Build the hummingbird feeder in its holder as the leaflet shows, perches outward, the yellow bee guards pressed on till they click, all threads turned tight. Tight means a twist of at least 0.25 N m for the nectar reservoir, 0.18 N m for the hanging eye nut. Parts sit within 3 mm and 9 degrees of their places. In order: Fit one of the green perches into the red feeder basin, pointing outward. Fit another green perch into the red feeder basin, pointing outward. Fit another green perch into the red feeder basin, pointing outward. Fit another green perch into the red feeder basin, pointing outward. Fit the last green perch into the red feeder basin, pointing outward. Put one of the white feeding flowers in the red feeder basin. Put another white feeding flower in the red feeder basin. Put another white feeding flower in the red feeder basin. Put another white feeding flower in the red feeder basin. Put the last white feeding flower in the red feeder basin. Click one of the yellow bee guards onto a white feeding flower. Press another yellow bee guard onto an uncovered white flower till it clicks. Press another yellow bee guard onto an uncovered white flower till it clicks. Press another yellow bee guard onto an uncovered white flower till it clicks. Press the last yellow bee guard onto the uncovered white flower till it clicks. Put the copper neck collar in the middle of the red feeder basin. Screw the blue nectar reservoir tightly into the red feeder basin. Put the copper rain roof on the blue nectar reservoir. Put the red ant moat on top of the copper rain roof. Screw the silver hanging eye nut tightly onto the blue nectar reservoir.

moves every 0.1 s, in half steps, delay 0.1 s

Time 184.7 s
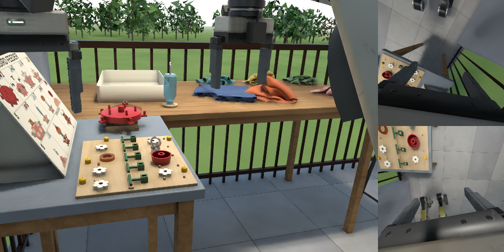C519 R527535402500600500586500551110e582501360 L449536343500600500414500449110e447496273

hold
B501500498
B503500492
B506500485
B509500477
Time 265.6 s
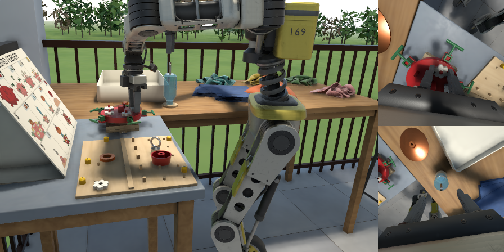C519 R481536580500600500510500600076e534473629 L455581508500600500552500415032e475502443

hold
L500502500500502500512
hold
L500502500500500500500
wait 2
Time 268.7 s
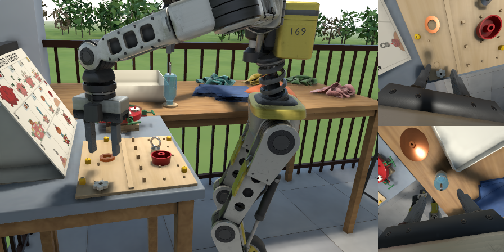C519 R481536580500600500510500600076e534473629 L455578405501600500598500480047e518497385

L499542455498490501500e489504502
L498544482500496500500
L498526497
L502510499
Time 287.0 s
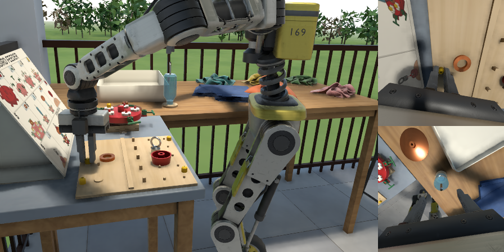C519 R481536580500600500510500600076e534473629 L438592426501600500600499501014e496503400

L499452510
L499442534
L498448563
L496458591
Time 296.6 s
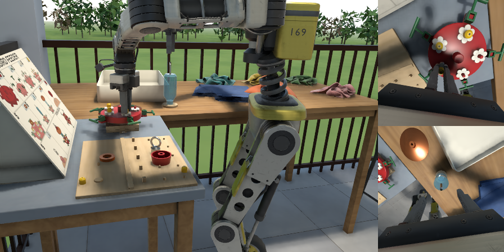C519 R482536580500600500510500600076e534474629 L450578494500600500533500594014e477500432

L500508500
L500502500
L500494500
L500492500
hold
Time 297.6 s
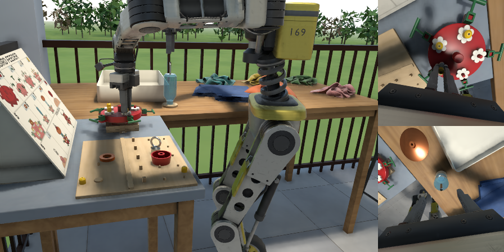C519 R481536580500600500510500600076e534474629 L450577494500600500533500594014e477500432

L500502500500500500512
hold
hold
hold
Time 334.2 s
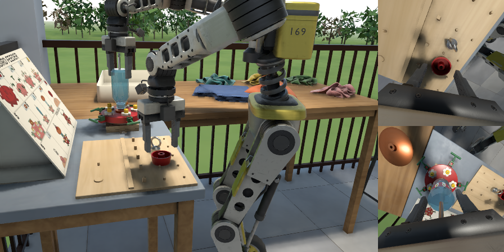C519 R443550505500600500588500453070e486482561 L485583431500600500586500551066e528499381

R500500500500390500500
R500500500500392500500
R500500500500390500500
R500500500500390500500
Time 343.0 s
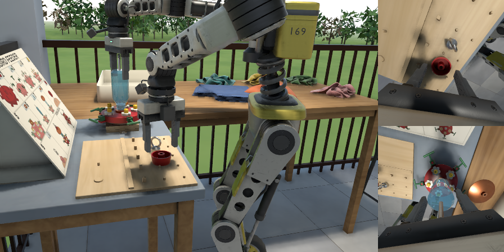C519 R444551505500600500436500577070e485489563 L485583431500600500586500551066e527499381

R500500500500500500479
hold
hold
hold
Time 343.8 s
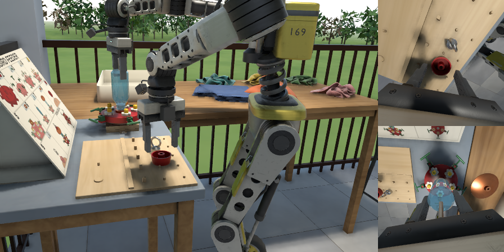C519 R444551505500600500456500590057e485488563 L485583431500600500586500551066e528499381

R500500500500612500500
R500500500500612500500
R500500500500612500500
R500500500500612500500
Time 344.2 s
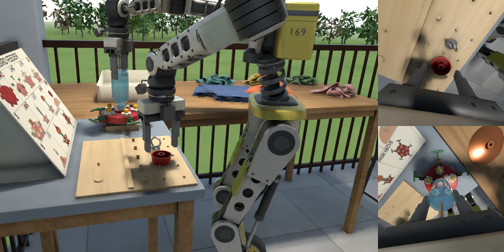C519 R444551505500600500536500593057e486487563 L485583431500600500586500551066e528499381

R500500500500612500500
R500500500500612500500e502486496
R500500500500612500500
R500500500500612500500
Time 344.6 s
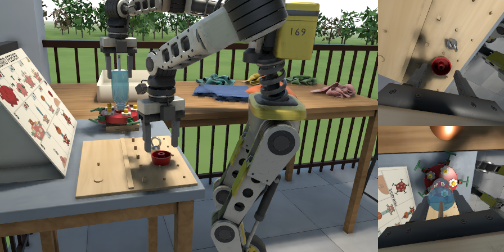C519 R444551505500600500593500535057e486485562 L485583431500600500586500551066e528499381

R500500500500612500500
R500500500500612500500
R500500500500612500500
R500500500500612500500
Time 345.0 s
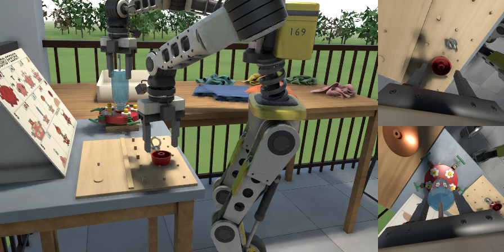C519 R444551505500600500589500454057e486483561 L485583431500600500586500551066e528499381

R500500500500612500500
R500500500500612500500e504484495
R500500500500612500500
R500500500500612500500
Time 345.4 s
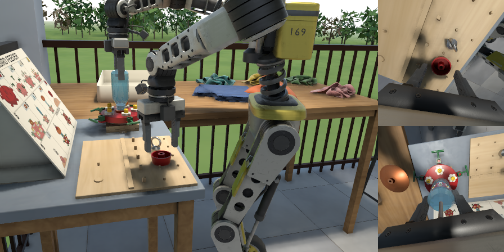C519 R444552505500600500526500403057e487481560 L485583431500600500586500551066e528499381

R500500500500612500500
R500500500500612500500
R500500500500612500500
R500500500500612500500e505482489
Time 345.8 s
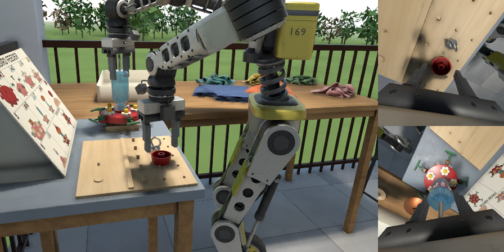C519 R444552505500600500445500416057e487478559 L485583431500600500586500551066e528499381

R500500500500612500500
R500500500500612500500
R500500500500612500500
R500500500500612500500
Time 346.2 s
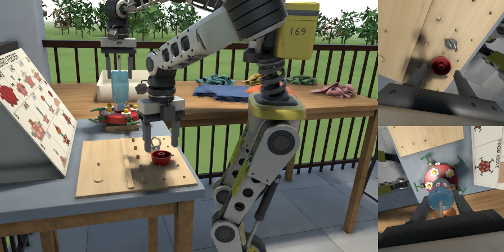C519 R444552505500600500401500485057e488475557 L485583431500600500586500551066e528499381

R500500500500588500500
R500500500500542500500
R500500500500510500500
hold
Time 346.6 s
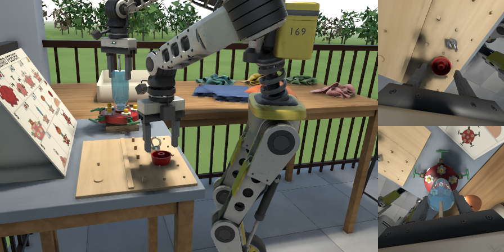C519 R444552505500600500410500543057e489472555 L485583431500600500586500551066e528499381

hold
R500500500500500500513
hold
hold
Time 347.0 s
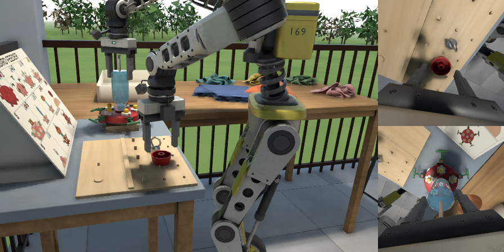C519 R444552505500600500410500544070e489472555 L485583431500600500586500551066e528499381

hold
R500500500500476500500
R500500500500434500500
R498500501500404500500
R500500500500394500500
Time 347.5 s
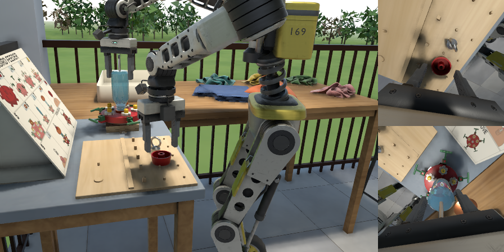C519 R444552505500600500403500523070e489473556 L485583431500600500586500551066e528499381

R500500500501392502500
R500502500501392502500
R500500500500394500500
R500500500500394500500
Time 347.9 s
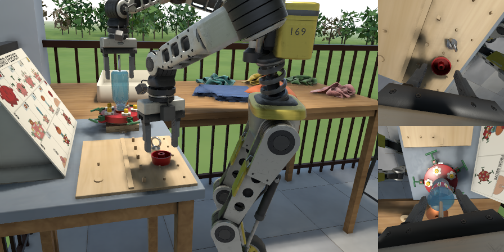C519 R443552505500600500416500446070e488477558 L485583431500600500586500551066e528499381

R500500500500392500500e498508504
R500500500500392500500
R500500500500392500500
R500502500500394500500
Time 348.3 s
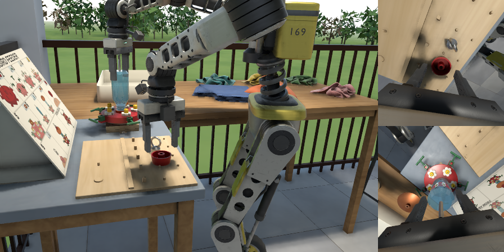C519 R443552505500600500481500402070e487479560 L485583431500600500586500551066e528499381

R500500500500394500500
R500500500500392500500
R500500500500416500500
R500500500500460500500
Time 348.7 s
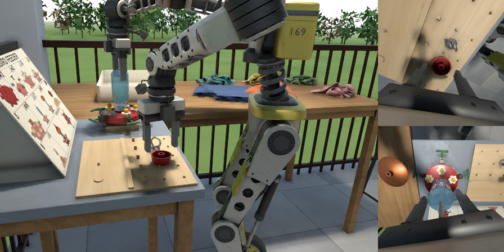C519 R444552505500600500557500418070e486482561 L485583431500600500586500551066e528499381

hold
hold
R500500500500500500480
hold
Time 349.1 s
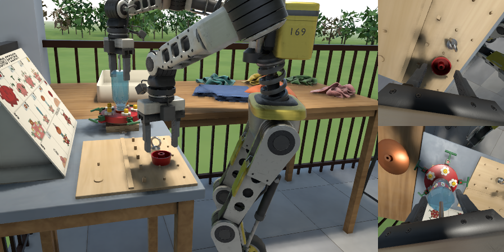C519 R443552505500600500571500429070e486483561 L485583431500600500586500551066e528499381

hold
R500500500
R500500500500508500500
R500500500500546500493
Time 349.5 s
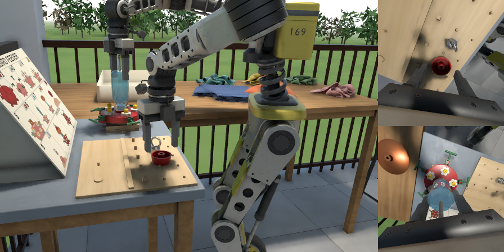C519 R444552505500600500571500430057e486483561 L485583431500600500586500551066e528499381

R500500500500586500500
R500500500500604500500
R500500500500606500500e506480494
R500500500500606500500
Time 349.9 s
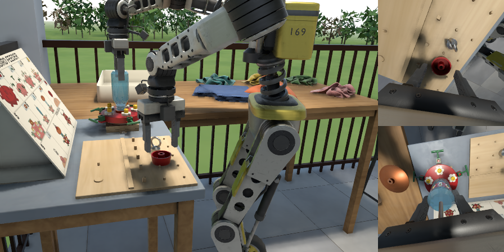C519 R444552505500600500526500403057e486481561 L485583431500600500586500551066e528499381

R500500500500608500500
R500500500500608500500
R500500500500608500500
R500500500500608500500
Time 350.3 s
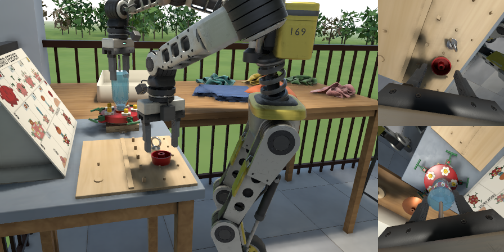C519 R444552505500600500448500414057e487478559 L485583431500600500586500551066e528499381

R500500500500608500500
R500502500500610500500
R498502501500606500500
R500502500500568500500
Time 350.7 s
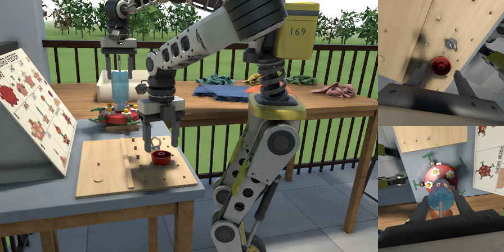C519 R444552505500600500403500476057e488475557 L485583431500600500586500551066e528499381

hold
R500502500500508500500
hold
R500500500500502500519
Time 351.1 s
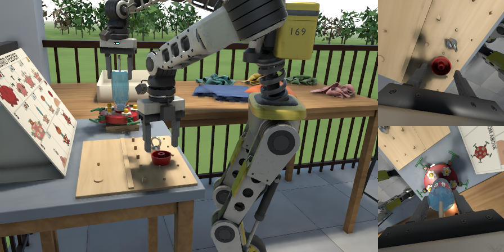C519 R444552505500600500400500504057e488474556 L485583431500600500586500551066e528499381

hold
hold
R500500500500502500500
hold
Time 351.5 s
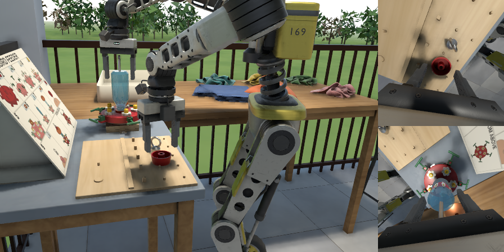C519 R444552505500600500400500505076e488474556 L485583431500600500586500551066e528499381

hold
R500478500
R499454506500496500500
R497436521500480500500
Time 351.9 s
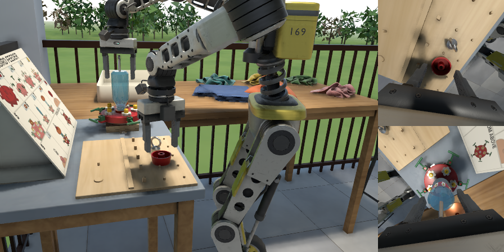C519 R444551505500600500400500506076e489473557 L485583431500600500586500551066e528499381

R495434539500460500462
R490460562500440500500
R488500577500426500500
R487534585500418500500
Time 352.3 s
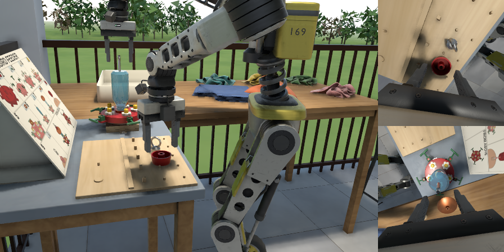C519 R442538513500600500402500478047e490468565 L485583431500600500586500551066e528499381

R487550585500416500500
R488556584502416499500
R488558584502416499500e505530554
R487558585500416500500e505532552
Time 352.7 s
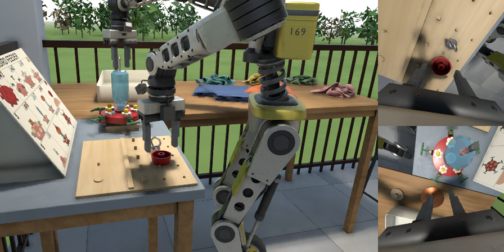C519 R440548531500600500433500425038e490474579 L485583431500600500586500551066e528499381

R487558585500416500500e508538552
R488556584500416500500
R488556580500420500500
R491560566501434502500
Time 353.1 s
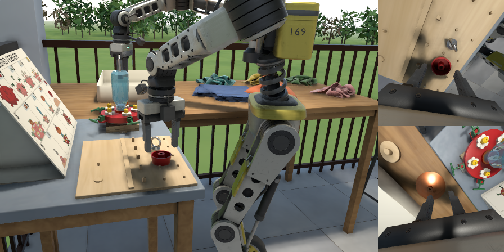C519 R437560550501600500490500401038e492482591 L485583431500600500586500551066e528499381

R494564549501450502500
R496556527500470500500
R498544511
R498524501
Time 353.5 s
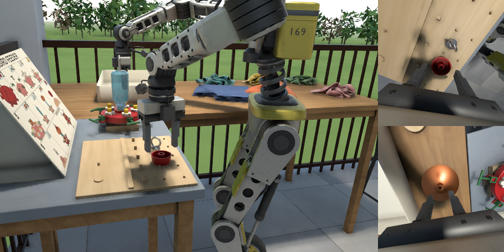C519 R435573561500600500528500404038e492491595 L485583431500600500586500551066e528499381

hold
hold
hold
R500510500500482500500
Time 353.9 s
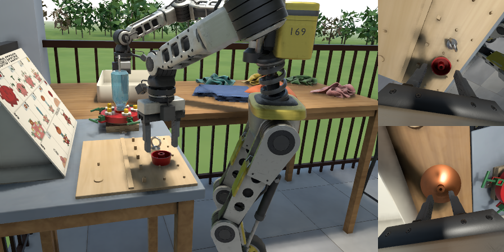C519 R435576561500600500528500404038e492493595 L485583431500600500586500551066e528499381

R500522500500464500500
R502536499500454500500
R500544500500454500500
R501546502500470500500
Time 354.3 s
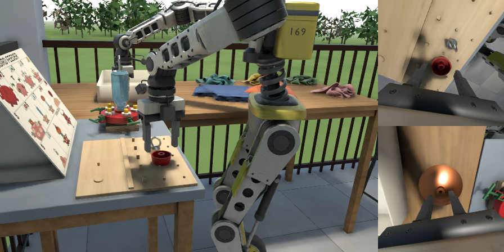C519 R435582561500600500553500415038e492496594 L485583431500600500586500551066e528499381

R500542500
R500526500
R502508499500500500462
hold
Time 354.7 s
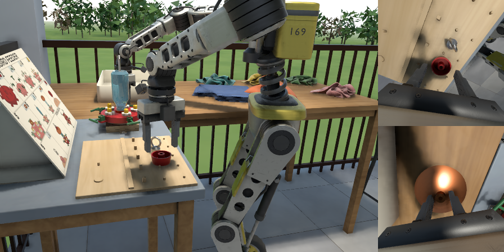C519 R435589561501600500560500420038e491501592 L485583431500600500586500551066e528499381

hold
hold
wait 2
R500476500
R499446498500498500500
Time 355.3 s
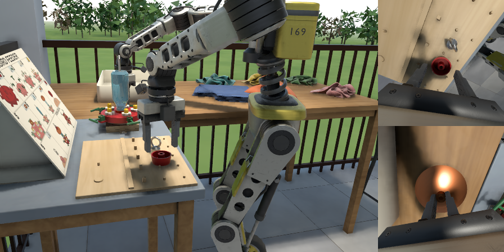C519 R435589561500600500560500420022e491501593 L485583431500600500586500551066e528499381

R501416490500490500500
R505398478500482500500
R505390461500468500500e503436498
R509392444500454500500e500440486
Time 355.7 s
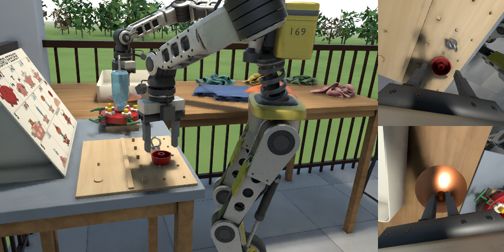C519 R436573559500600500566500425022e492492595 L485583431500600500586500551066e528499381

R511398433500446500500e496450476
R512400430500440500500e495456470
R510402429501438497500e497456463
R510404429501438497500
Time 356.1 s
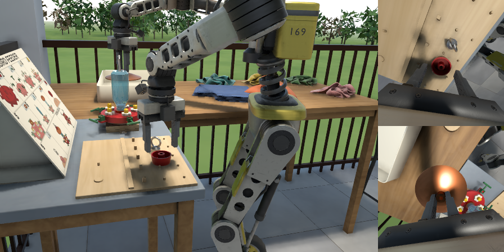C519 R438550545499600500590500455022e492480591 L485583431500600500586500551066e528499381

R510406431500442500500
R511414437500446500500
R509434451500458500500
R506454465500472500500
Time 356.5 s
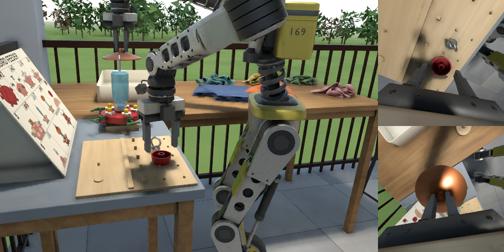C519 R440530531500600500600500498022e491472582 L485583431500600500586500551066e528499381

R501476483500486500500
hold
hold
hold
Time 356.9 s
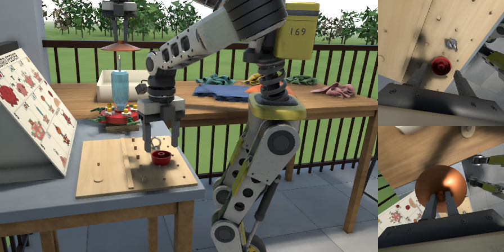C519 R441524526500600500599500512022e491470578 L485583431500600500586500551066e528499381

hold
R503500479
R505500453
R510498431
R510500424
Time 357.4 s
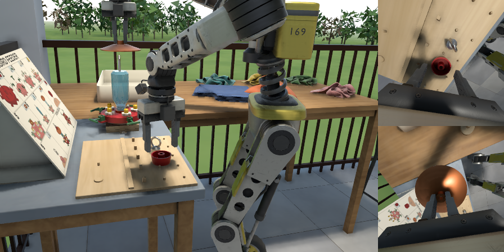C519 R441524521500600500599500511022e490470574 L485583431500600500586500551066e528499381

R509508430
R506516443
R504524466
R503528486
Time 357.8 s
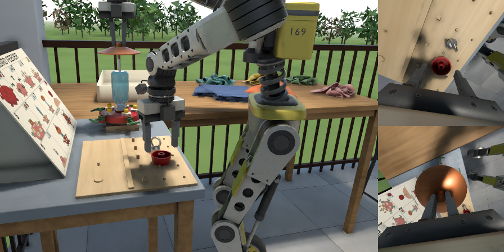C519 R443525507500600500599500511022e489472562 L485583431500600500586500551066e528499381

R501520497
R500508500
R500510500
R500516500
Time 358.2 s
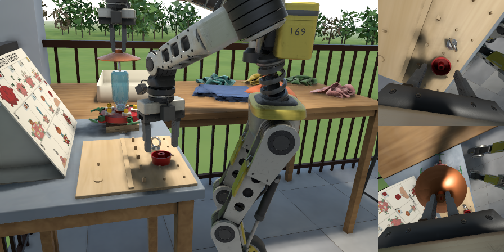C519 R444530505500600500599500511022e488473561 L485583431500600500586500551066e528499381

R500512500
hold
hold
R498510501
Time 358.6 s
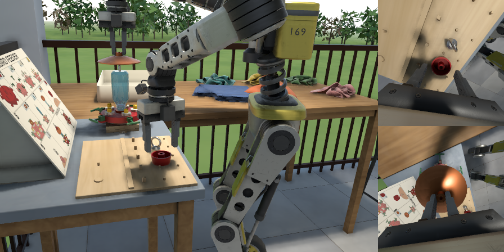C519 R444532505500600500599500511022e488475561 L485583431500600500586500551066e528499381

R498520501
hold
R500504500
L500500500
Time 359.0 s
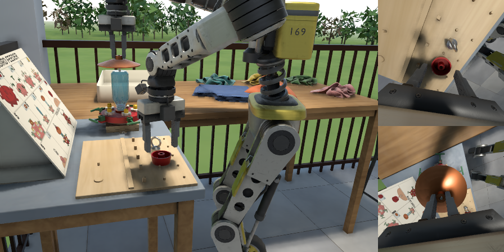C519 R443535505500600500599500511022e488476562 L485583431500600500586500551066e528499381

hold
R500502500
R500518500
R500534500
R500542500
R500538500
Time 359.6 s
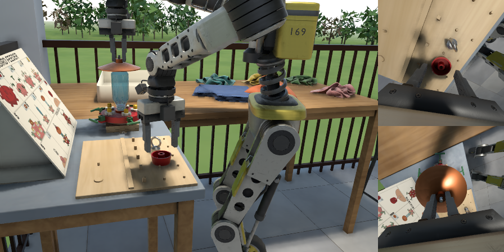C519 R443538505500600500599500511022e487478562 L485583431500600500586500551066e528499381

R500524500
hold
hold
R500504500500500500514
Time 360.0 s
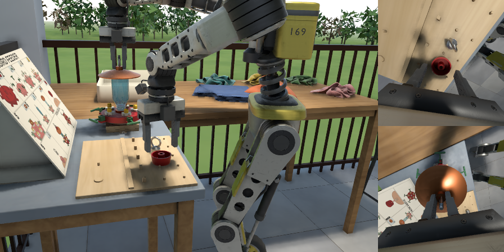C519 R443543505500600500599500511022e487480562 L485583431500600500586500551066e527499381

hold
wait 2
R500498500
hold
hold
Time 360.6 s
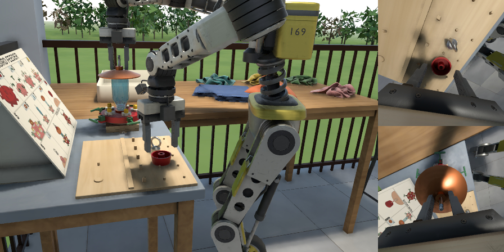C519 R443544505500600500599500511036e487480562 L485583431500600500586500551066e527499381

hold
R500474500e504482499 L500514500
R501446502e509468503 L500530500
R508416509e513456513 L500534500
R515404523e516448525 L500530500
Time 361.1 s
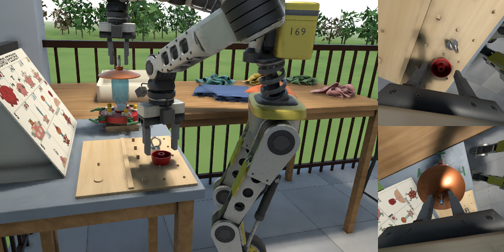C519 R443538505500600500599500511036e487477562 L485587431501600500586500551066e526499382

R536416551 L501516502
R555444576 L500506500500500500460
R564480594 L498500501500500500460
R570510600 L500498500500500500460
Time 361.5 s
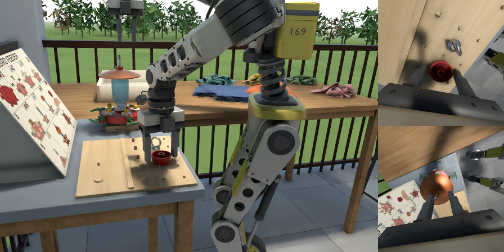C519 R451521515500600500599500511036e492466575 L485591431501600500586500551066e524500382

R571526601 L500498500
R570530600e554504608
R570530600
R570530600 L500500500498500501460
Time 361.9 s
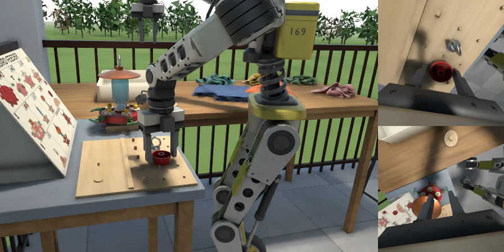C519 R466525537499600500599501511036e502466599 L485590432501600500586499551051e524500382

R571532601 L500500500500500500490
R571532601 L500500500500500500490
R570528595 L500500500500500500490
R563526588e592536567
